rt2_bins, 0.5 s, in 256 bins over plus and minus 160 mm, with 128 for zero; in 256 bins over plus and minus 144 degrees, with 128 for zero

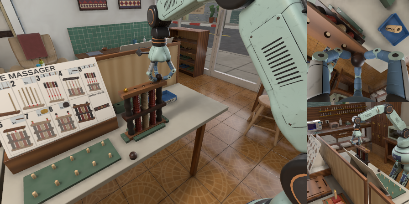R 549 -86 1074, 1 0 -100, 17 -99 0, 36, tips 0 -27 132, 23 13 132, -22 13 132. Base. Camera 31 322 1360, 69 -50 -53, -59 -80 -2

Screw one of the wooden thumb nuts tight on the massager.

0 128 130 128 128 128 182 189 128 128 128 128 128 128 128 128 128 128 128 128
